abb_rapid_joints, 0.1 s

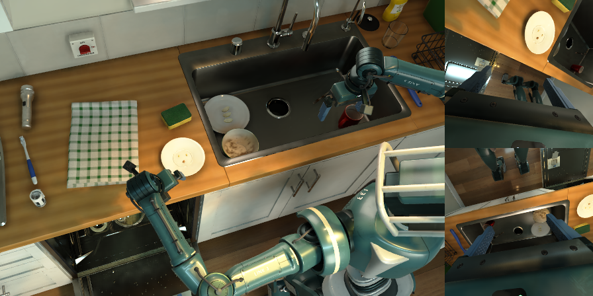R joints 152 1 -112 71 -26 97 -118, 350 41 1257, 0 0 -100, 0 100 0, 110. L joints 60 102 -44 84 118 -96 5, 338 559 1079, 27 -33 -90, 21 -89 39, 110. Torso joints 362. Camera -150 671 2241, 43 -24 -87, -33 -94 9
T_ROB_R: MoveAbsJ [152.0,0.8,-112.0,71.1,-26.3,97.5,-118.3], vmax, fine, tool0;
T_ROB_R: g_MoveTo 110.0;
T_ROB_L: MoveAbsJ [59.9,102.4,-43.7,84.2,117.9,-95.8,5.2], vmax, fine, tool0;
T_ROB_L: g_MoveTo 110.0;
Set_torso [362.2];

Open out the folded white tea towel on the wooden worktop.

T_ROB_L: MoveAbsJ [67.7,93.3,-53.0,82.0,111.6,-93.3,4.9], vmax, fine, tool0;
